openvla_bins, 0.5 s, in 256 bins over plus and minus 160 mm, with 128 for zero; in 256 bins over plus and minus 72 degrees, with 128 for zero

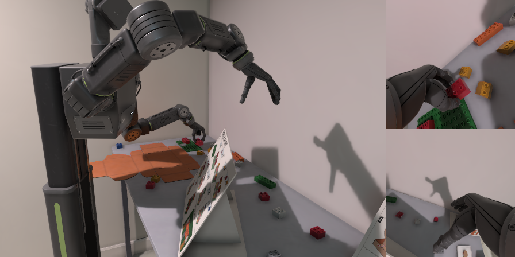R 199 -85 892, 0 96 27, 100 1 -3, 81, tips 13 -10 103, 18 89 104, 3 90 105, -11 90 102, -24 88 86. L 32 68 1636, 1 96 27, -91 12 -41, 27, tips 12 -19 104, 20 -58 106, 5 -58 105, -9 -35 47, -18 -35 43. Base. Camera 570, 0 -96 -27

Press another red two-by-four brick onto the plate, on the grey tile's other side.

128 128 128 128 128 128 255 128 128 128 128 128 128 128 128 128 128 128 128 128 128 128 115 140 150 129 132 129 38 129 129 129 128 128 128 128 128 128 128 127 128 128 128 128 128 128 128
